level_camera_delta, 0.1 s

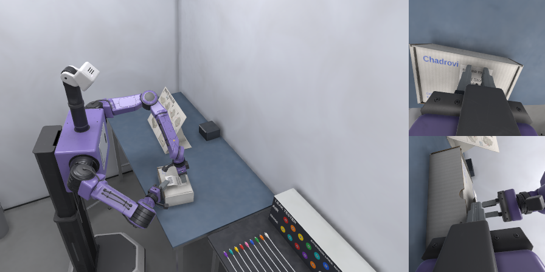R -157 1326 1270, 48 0 88, 0 -100 0, 0. L -64 1327 1309, 16 99 5, 29 0 -96, 26. Base. Camera 2222, 3 61 79, 100 -4 0

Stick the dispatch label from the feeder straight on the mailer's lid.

R499500500500500500499 L500507500500500500500 B500500500
